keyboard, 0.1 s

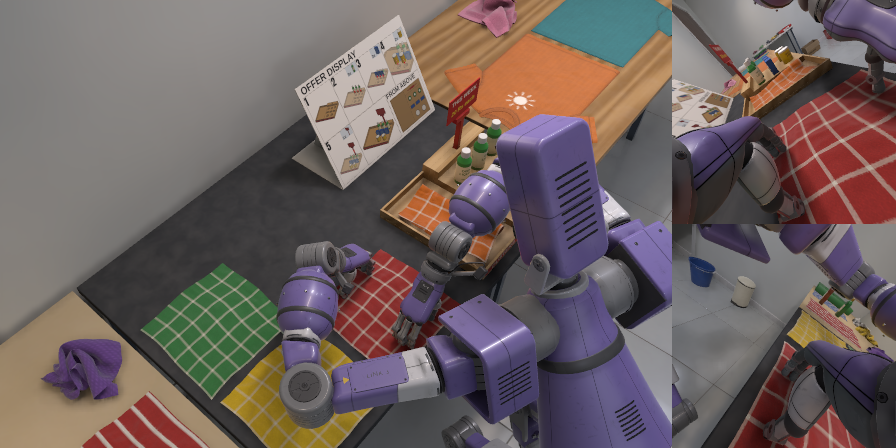R 147 1237 722, -1 100 -1, -64 -1 -77, 70, tips 15 4 124, 21 89 125, 4 89 125, -12 90 122. L 8 1237 852, 2 100 2, -64 3 -77, 70, tips 15 -4 124, 21 -89 126, 4 -89 125, -13 -89 122. Base. Camera 1256, -2 77 64, 100 3 0

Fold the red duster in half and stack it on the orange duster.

R> f1 L> f1 x1
